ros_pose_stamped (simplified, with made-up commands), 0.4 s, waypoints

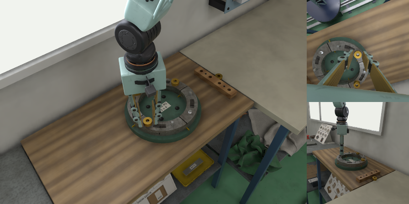R 245 -668 903, 0 0 -100, 86 -50 0, 39. Base. Camera 554 -224 1585, -41 -53 -74, -76 65 -5
pose: {position: {x: 0.2446, y: -0.6678, z: 0.9034}, orientation: {x: 0.867, y: 0.499, z: -0.001, w: 0.001}}
gripper: {position: 0.0390}
base: {forward: 0.0000, left: 0.0000, turn_left: 0.000}

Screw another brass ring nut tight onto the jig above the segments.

pose: {position: {x: 0.2446, y: -0.6678, z: 0.9036}, orientation: {x: 0.663, y: 0.748, z: -0.001, w: 0.002}}
